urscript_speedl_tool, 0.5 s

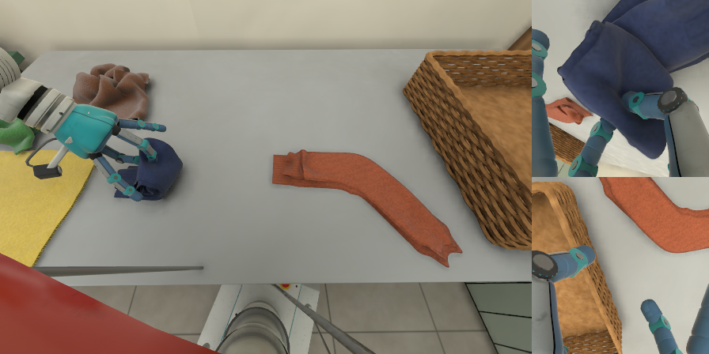R 335 116 160, 0 100 0, -52 0 85, 60, tips 0 -37 124, 96 0 109, 0 36 123, -92 0 112. L -225 303 211, 54 84 0, -84 54 2, 3, tips 0 10 120, 76 0 122, 0 -5 119, -82 0 119. Base. Head 20 60. Camera 375, 0 87 50, 100 0 0

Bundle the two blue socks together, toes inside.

speedl(in_tool([0.000, 0.000, 0.000, 0.00, 0.00, 0.00]), a=5) # right
rq_move(135) # right
set_thumb([0.000, 0.000, 0.000]) # right
set_index([0.000, 0.000, 0.000]) # right
set_middle([0.000, 0.000, 0.000]) # right
set_ring([0.000, 0.000, 0.000]) # right
speedl(in_tool([0.006, 0.033, -0.017, 0.34, -0.04, -0.07]), a=5) # left
rq_move(255) # left
set_thumb([0.000, 0.000, 0.000]) # left
set_index([0.000, 0.000, 0.000]) # left
set_middle([0.000, 0.000, 0.000]) # left
set_ring([0.000, 0.000, 0.000]) # left
set_base([0.000, 0.000, 0.000])
set_head([0.00, 0.00])
